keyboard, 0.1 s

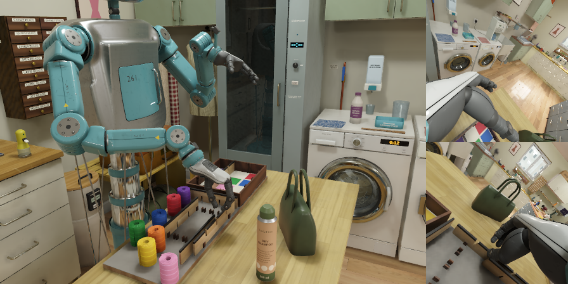R 8 469 867, 8 100 -4, 89 -9 -45, 14, tips 15 32 124, 21 61 125, 4 62 125. L 108 157 1251, 34 45 -83, -79 -35 -51, 96, tips 15 12 123, 21 -106 124, 4 -106 125. Base. Camera 551, -1 31 95, 100 2 0

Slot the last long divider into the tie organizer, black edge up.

R> f3
